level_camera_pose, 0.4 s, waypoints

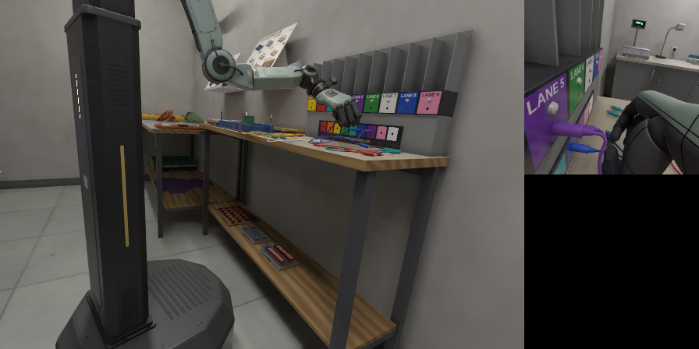R 325 21 933, 48 88 4, 29 -12 -95, 2, tips 22 41 128, 25 70 129, 8 54 85, -13 49 76. Base. Camera 934, 2 23 97, 100 -7 0
R581505483548588504529488405002t500500500i500500500m500500500r500500500 B500500500

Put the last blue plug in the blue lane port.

R578505467550587501508497400010t500493500i498506501m500499505r500499504 B499500500
